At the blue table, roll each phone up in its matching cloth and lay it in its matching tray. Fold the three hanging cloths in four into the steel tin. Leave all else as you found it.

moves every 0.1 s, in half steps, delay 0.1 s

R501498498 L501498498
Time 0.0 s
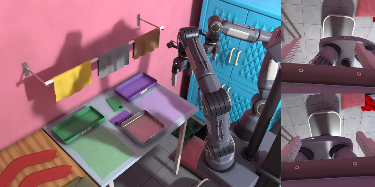C540 R593713564500600500573500569110e668673556 L552700512500600500573500569110e573673444

B504501500
B514504500
R501500502 L501500502 B527508500
B539512500
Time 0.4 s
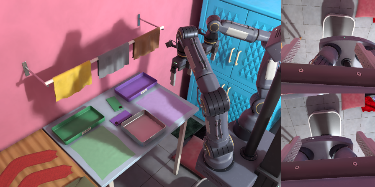C540 R588713567500600500573500569110e663673559 L548700515500600500573500569110e568673447

B548514500
B555516501
L498500501 B557517501
B556516500
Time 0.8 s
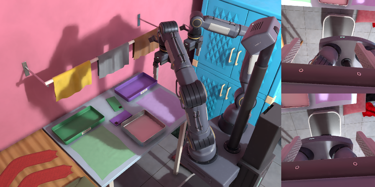C540 R567713579500600500573500569110e642673571 L526700527500600500572500569110e548673459

B554515500
B545513500
B534510500
B523507500
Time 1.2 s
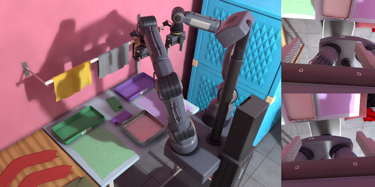C540 R548713590500600500573500569110e625673581 L508700538500600500572500569110e530674469

B509503500
hold
hold
hold
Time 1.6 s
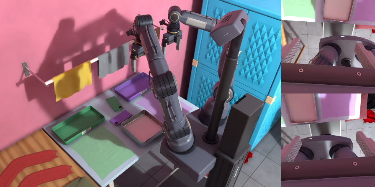C540 R547713590500600500572500569110e623673582 L507700538500600500573500569110e527674470

R497502503
hold
hold
hold
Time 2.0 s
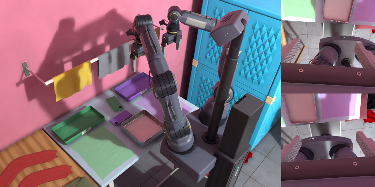C540 R546713591500600500573500569110e622673583 L506700539500600500572500569110e527673471

R502504499 L502504499
R502518499e498518501 L502518499e501518502
R502532499e498536501 L502532499e501536502
R501538498e498544501 L503538497e499544502
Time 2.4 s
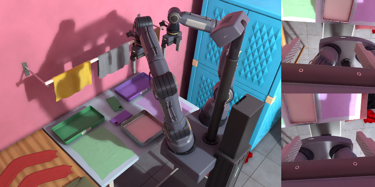C540 R547718591500600500573500569110e622677583 L506704539500600500572500569110e527677471

R501530498e500536500 L501530498e498536501
R504520499e500522500 L501520498e500522500
hold
L504500499
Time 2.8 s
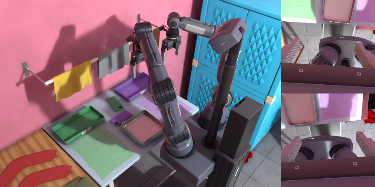C540 R547722591500600500573500569110e622682583 L506709539500600500572500569110e527682471

R501500498
hold
hold
R499502498500498500500
R495508497500496500500
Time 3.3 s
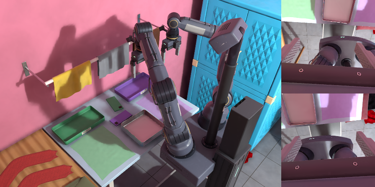C540 R546722591500600500572500569110e622682583 L506709539500600500572500569110e527682471

R489520497500490500500
R482532494500482500497
R473542493500476500500
R467550492501472502500
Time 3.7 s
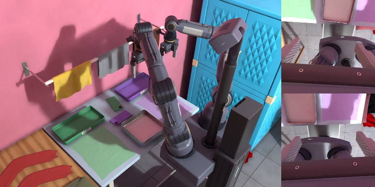C540 R542729590501600500563500578107e619682584 L506709539500600500572500569110e527682471

R463554493501470502500
R463556491501470502497
R463554491500470500500
R461554494500470500500
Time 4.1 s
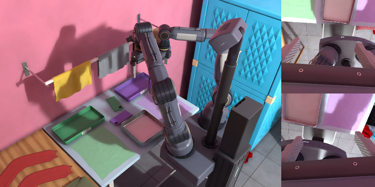C540 R533741589501600500544500590104e611684586 L506709539500600500572500569110e527682471

R459556494501470502500
R461556494501470502497
R461556492500470500500
R459558492500470500500
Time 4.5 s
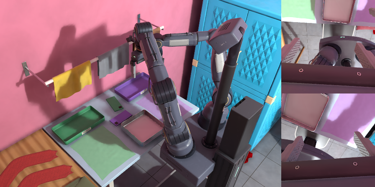C540 R524754587501600500522500598101e602687589 L506709539500600500572500569110e527682471

R459558494501472502500
R457558495501470502496
R457556495501470502500
R457560495500470500500
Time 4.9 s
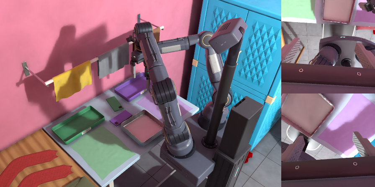C540 R514767586500600500500500600097e591692592 L506709539500600500572500569110e527682471

R457560493500470500500
R457558493501472502497
R453560494501470502500
R453560496501468502500
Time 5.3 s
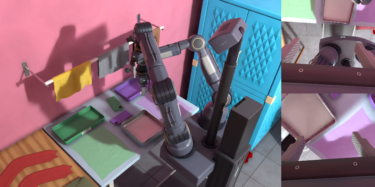C540 R504780585500600500477500597094e579700593 L506709539500600500572500569110e527682471

R449560495501468502500
R443562495500464500495
R438564494500462500500
R439564496501462502500
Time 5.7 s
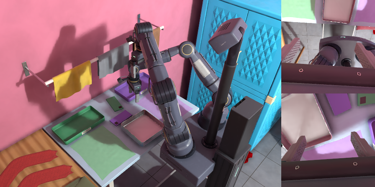C540 R491794584501600500452500588089e565712593 L506709539500600500572500569110e527682471

R441564495501464502500
R445564496501466502495
R452562498501472502500
R462560498501482502500
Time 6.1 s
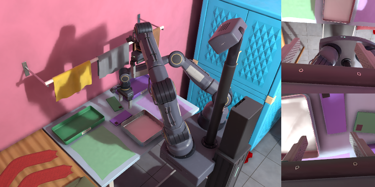C540 R479809583500600500432500573084e554727591 L506709539500600500572500569110e527682471

R475556498501490502500
R487554499
R492552502
R494550502
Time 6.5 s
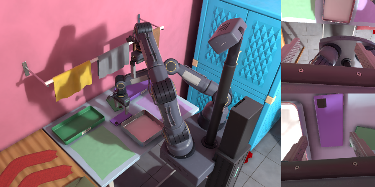C540 R475821583500600500428500570084e549737589 L506709539500600500572500569110e527682471

R498544501
R500540500
R500530500500500500500
R500518500
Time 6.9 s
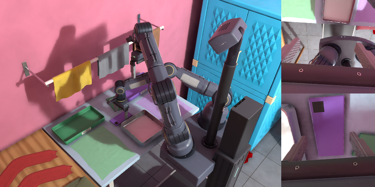C540 R474830583500600500428500570084e547743588 L506709539500600500572500569110e527682471

R502508499
hold
hold
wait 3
R504496501
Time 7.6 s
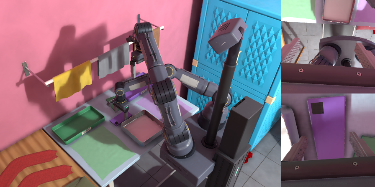C540 R474831583500600500428500570084e547744588 L506709539500600500572500569110e527682471

hold
hold
hold
R504502499
R504506499
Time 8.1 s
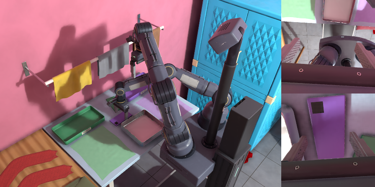C540 R474831583500600500428500570084e547743588 L506709539500600500572500569110e527682471

R502508499
R502510501
R502508501
R502506499
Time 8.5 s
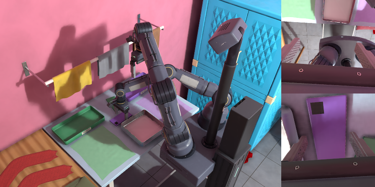C540 R474834583500600500428500570084e546745588 L506709539500600500572500569110e527682471

R502504499
R502504499
hold
R502502499
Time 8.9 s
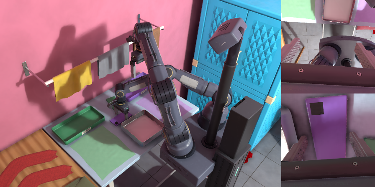C540 R474835583500600500428500570084e546745588 L506709539500600500572500569110e527682471

R502504499
hold
R502502501
R502502501
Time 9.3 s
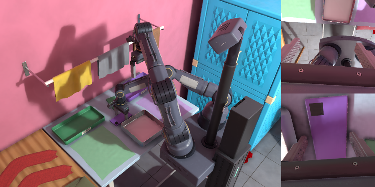C540 R474836583500600500428500570084e546746588 L506709539500600500572500569110e527682471

R504504499
R502504499
R502504499
hold
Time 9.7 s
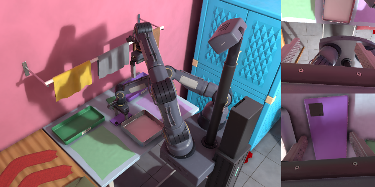C540 R474837583500600500428500570084e546747588 L506709539500600500572500569110e527682471

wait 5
R502500501
R502502501
R504502499
R504502499
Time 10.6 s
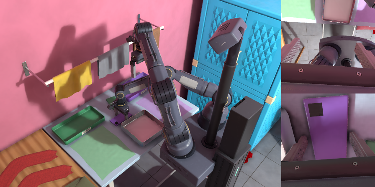C540 R474838583500600500428500570084e546747588 L506709539500600500572500569110e527682471

R502502499
R502498499
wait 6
R502496499
hold
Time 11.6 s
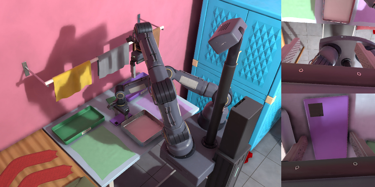C540 R474837583500600500428500570084e546747588 L506709539500600500572500569110e527682471

hold
hold
R502498501500500500494
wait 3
R504498499500500500494
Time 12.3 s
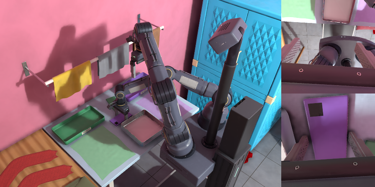C540 R474837583500600500428500570078e546747588 L506709539500600500572500569110e527682471

hold
R502498499501500502494
hold
hold
